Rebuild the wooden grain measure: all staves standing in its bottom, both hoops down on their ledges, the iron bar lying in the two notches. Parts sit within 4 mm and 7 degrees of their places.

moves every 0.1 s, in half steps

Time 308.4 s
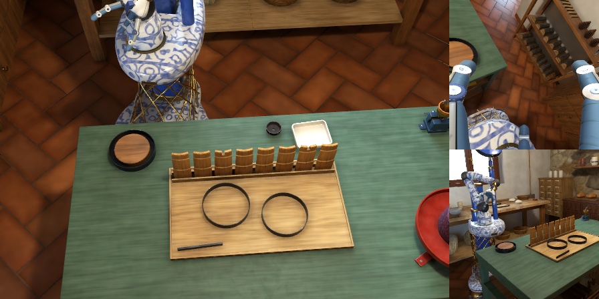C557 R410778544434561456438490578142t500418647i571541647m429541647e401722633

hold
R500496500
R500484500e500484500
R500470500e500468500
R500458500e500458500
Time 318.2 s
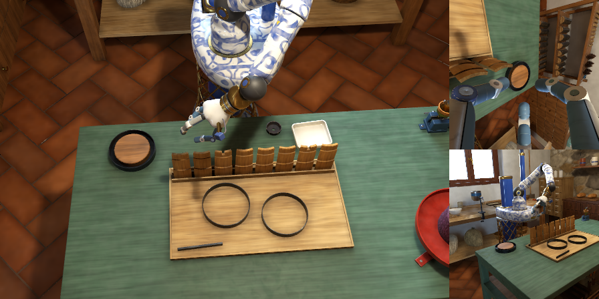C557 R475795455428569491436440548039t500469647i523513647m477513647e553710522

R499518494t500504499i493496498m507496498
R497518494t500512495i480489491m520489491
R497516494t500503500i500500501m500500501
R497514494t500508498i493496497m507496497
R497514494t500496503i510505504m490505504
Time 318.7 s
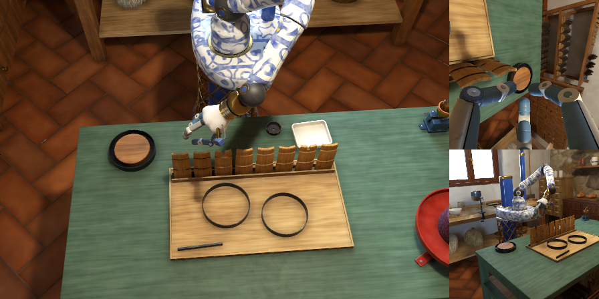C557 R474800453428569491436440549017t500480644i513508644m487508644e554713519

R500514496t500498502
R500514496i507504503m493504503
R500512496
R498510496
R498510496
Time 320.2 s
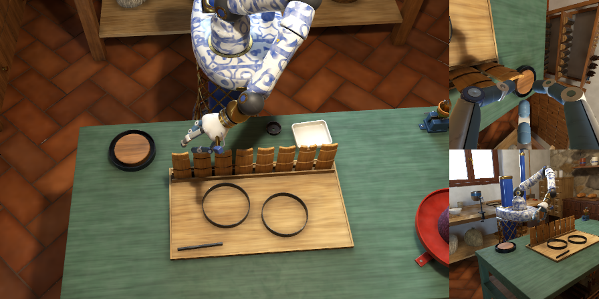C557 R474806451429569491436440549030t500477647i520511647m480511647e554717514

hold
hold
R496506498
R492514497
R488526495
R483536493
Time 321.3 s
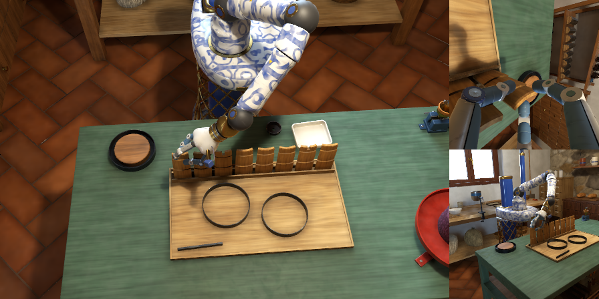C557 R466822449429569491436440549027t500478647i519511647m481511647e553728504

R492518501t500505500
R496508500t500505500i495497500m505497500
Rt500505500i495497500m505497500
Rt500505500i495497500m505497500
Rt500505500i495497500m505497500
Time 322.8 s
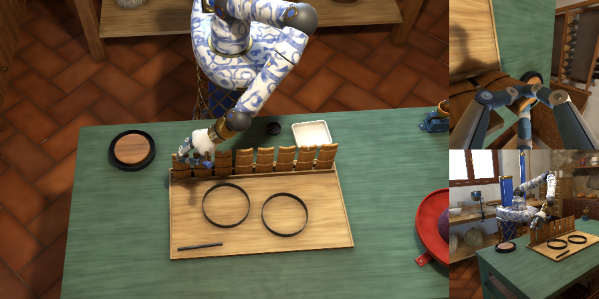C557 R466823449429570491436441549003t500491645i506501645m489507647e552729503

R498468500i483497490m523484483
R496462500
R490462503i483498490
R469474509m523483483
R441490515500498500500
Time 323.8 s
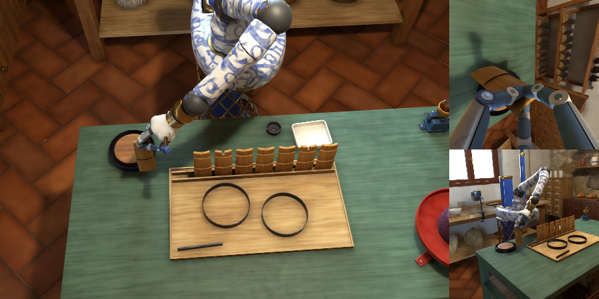C557 R432816457430570489434442547002t500493645i506502645m488506647e533721497

R416498523498498500500i483500491m523483482
R439502515i485490488m521490486
R463508509500498498500
R482506504t500497503i505498503m501503502
Rt500500502i502497503m504501501
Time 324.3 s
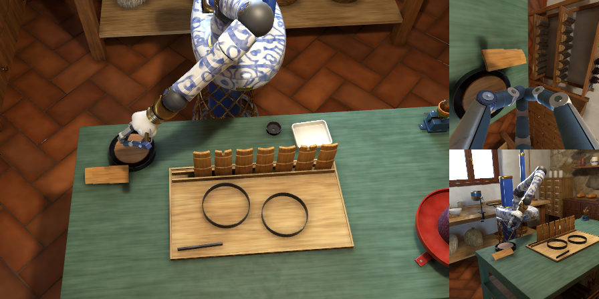C557 R420817460431571487433443547000t500492646i504505645m491502647e520719494

Rt500501502
R500500500t500502499i499497499m505500498
Rt500504498i496496497m508498496
R496502500500500496500t500503498i497497498m506498497
R490504501499498490500t500495500i505501500m498503499
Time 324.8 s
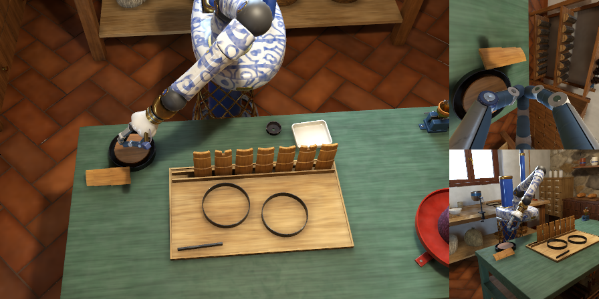C557 R420817460432572487432444547000t500492647i505505647m492503647e519719494

R480508502498496482500t500485500i515507500m489508499
R472514500496494474500t500481500i518509500m485510499
R464518501495492466500
R458524502493490461500t500493500
R454526500488488459500
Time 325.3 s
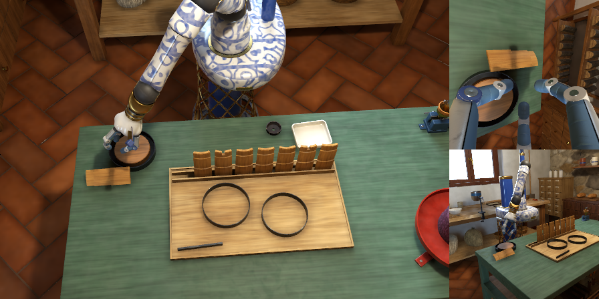C557 R412823460455587480417467544037t500473647i522513647m477513646e487708503

R454530500484488457500e318502596
R454534500482486455500e322528604
R454542500476484454500
R452546500468484455500
R454548502464486459500
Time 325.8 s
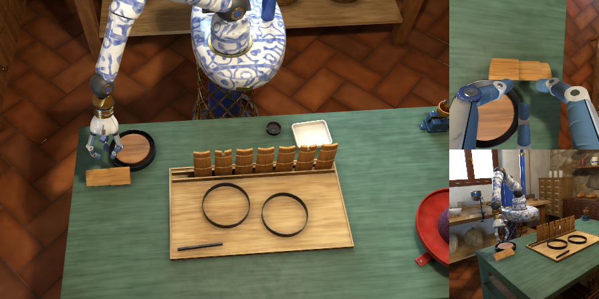C557 R401833459494591459407510535038t500473647i523514647m476513646e443718530

R458548502461488463500
R468548503459488467500
R474544502462490473500
R480538502466492479500
R486536501470494483500
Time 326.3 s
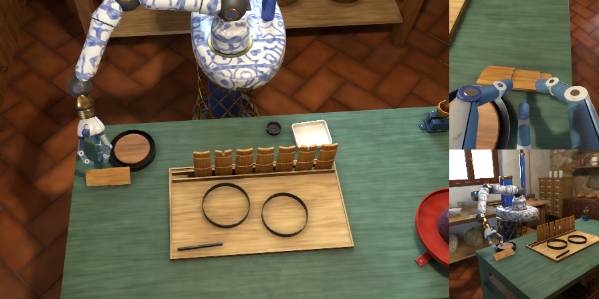C557 R393844458519572433410541518038t500473647i523514647m476513646e422750554

R488532501473496486500
R492528501477496488500
R496522500481496490500
R498516500487498493500
R500508500494500497500
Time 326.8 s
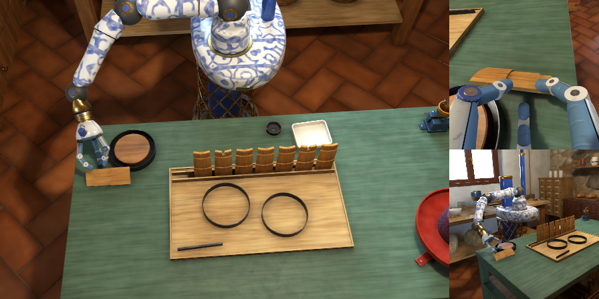C557 R392849458527558423414551508038t500473647i523514647m476513646e420769559

hold
hold
hold
R500500496
R501502492
R501504486500502500500
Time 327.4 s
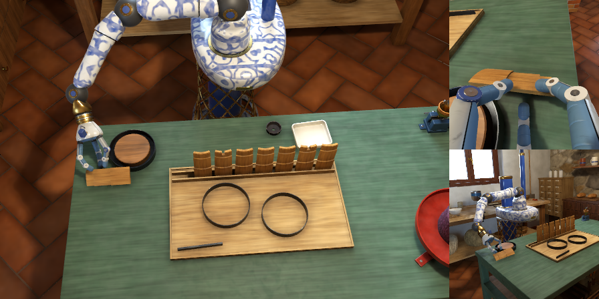C557 R392850457527557423414551508038t500473647i523514647m476513646e420770558

R500506480
R502506478
R504506478
R502506480
R500506480
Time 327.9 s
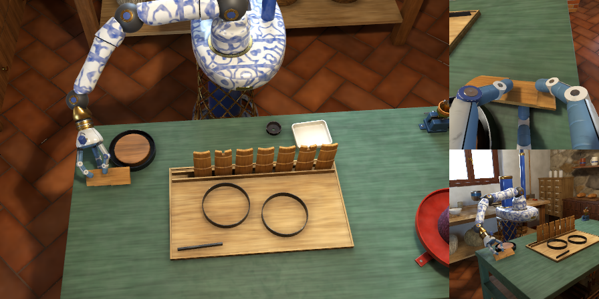C557 R392851451527557422415551508038t500473647i523514647m477513646e421773554

R501504484
R501504490m500501501
Rm499502501
hold
Rt500503500i498498500m501501501
Rt500506500i496497500m503499501
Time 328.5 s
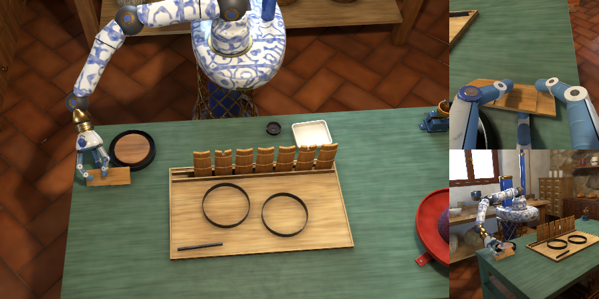C557 R392852450527557423414551508034t500474647i522513647m479512646e421773551

Rm504499501
Rt500506500i496498500m504498500
Rt500505500i496498500m505497500
Rt500505500i496498500m505497500
Rt500505500i496497500m501500500
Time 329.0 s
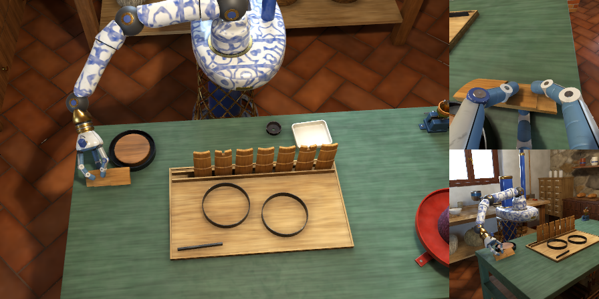C557 R393852450527557422415551508020t500483647i517510647m484509647e421774551

Rt500505500i495497500
Rt500505500i495497500
Rt500505500i495498500m499500499
Rt500505500i495497500
Rt500506500i495497500
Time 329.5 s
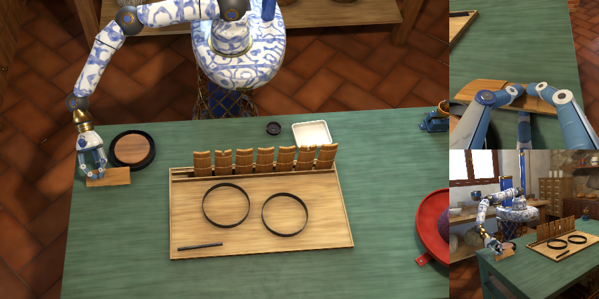C557 R393852450527557422415551508012t500490647i510506647m482510647e421774551

Rt500506500i495497500
Rt500500499i495497500
Rt500504498i495497497m505497498
Rt500511493i487492490m515491493
Rt500519489i479488483m523487487
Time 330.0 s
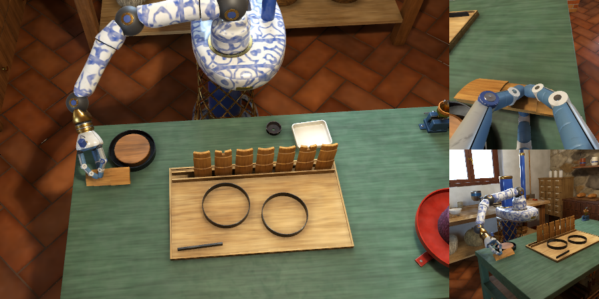C557 R393852450527557422415551508006t500494646i506503646m484510646e421774551

Rt500520488i477487482m524486485
hold
Rt500518489i478487483
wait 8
R500484500
R502468500500502502500
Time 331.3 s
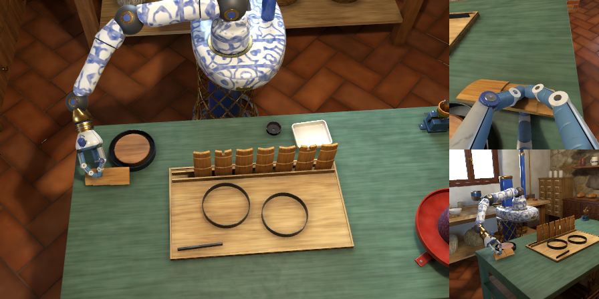C557 R392850450526557422414551508004t500495646i506504646m484510646e421773552

R504462502502502504500
R504464502505502506500
R506464501509504511500
R508462501511506515500
R512460503514506521500
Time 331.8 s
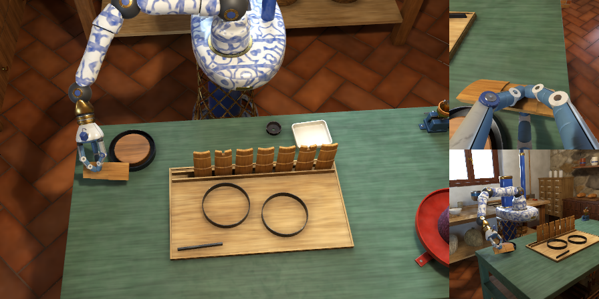C557 R394840450517565426410541515004t500495646i506504646m484510646e421758554

R514460503516508523500
R518460502518510526500
R520460504521510528500
R524460504521512530500
R526462504521512534500
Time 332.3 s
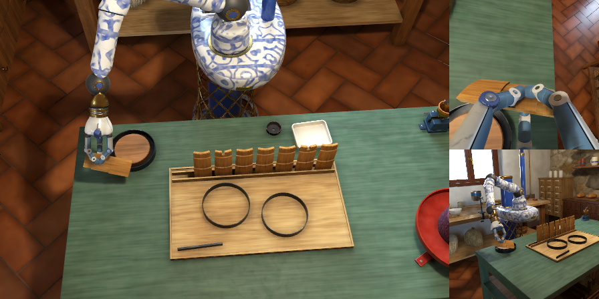C557 R399830451491578438405513529004t500495646i506504646m484510646e429730547

R531466505521512536500
R531468505519514536500
R531470505519514536500
R533472505517514539500
R534476503516514541500
